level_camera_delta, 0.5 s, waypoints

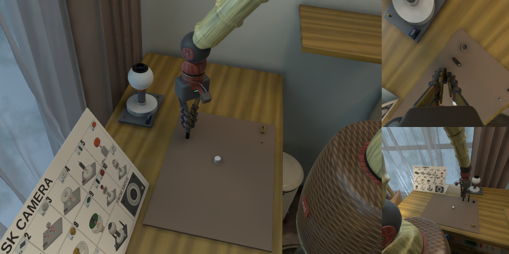R 42 754 803, 0 100 1, 87 0 49, 9. Camera 829, 4 69 72, 100 -6 0

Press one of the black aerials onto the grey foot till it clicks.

R499495500499500500491
